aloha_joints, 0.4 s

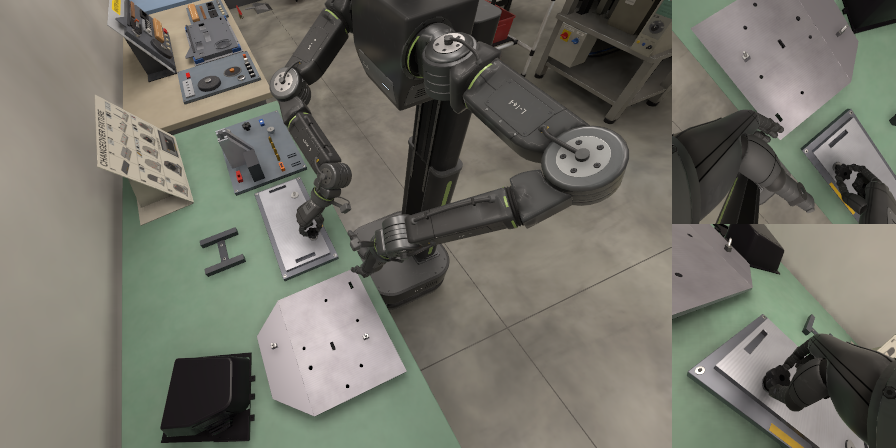R joints 62 -11 -108 79 27 -81 105, 416 170 937, 0 0 -100, 100 3 0, 10, tips 13 25 103, 13 58 104, 6 38 53, -9 36 47, -18 35 43. L joints 77 98 -113 121 89 -35 110, 351 332 1021, 23 -84 -48, -17 -52 83, 81, tips 13 11 103, 17 -89 104, 3 -90 105, -11 -90 102, -24 -88 86. Torso joints 892. Base. Camera 469 699 1701, -13 -56 -82, -92 38 -11
[1.343, 1.706, -1.971, 2.120, 1.549, -0.609, 1.917, 1.00, 0.013, 0.011, 0.103, 0.017, -0.089, 0.104, 0.003, -0.090, 0.105, -0.011, -0.090, 0.102, -0.024, -0.088, 0.086, 1.088, -0.188, -1.887, 1.375, 0.474, -1.406, 1.828, 0.13, 0.013, 0.025, 0.103, 0.013, 0.058, 0.104, 0.006, 0.038, 0.053, -0.009, 0.036, 0.047, -0.018, 0.035, 0.043, 0.892, 0.000, 0.000, 0.000]

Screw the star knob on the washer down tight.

[1.343, 1.707, -1.971, 2.120, 1.549, -0.608, 1.916, 1.00, 0.013, 0.010, 0.103, 0.017, -0.089, 0.104, 0.004, -0.089, 0.105, -0.010, -0.089, 0.103, -0.024, -0.088, 0.086, 1.092, -0.186, -1.885, 1.376, 0.476, -1.407, 1.824, 0.15, 0.013, 0.024, 0.104, 0.013, 0.060, 0.104, 0.006, 0.038, 0.053, -0.009, 0.036, 0.046, -0.018, 0.034, 0.043, 0.892, 0.000, 0.000, 0.000]
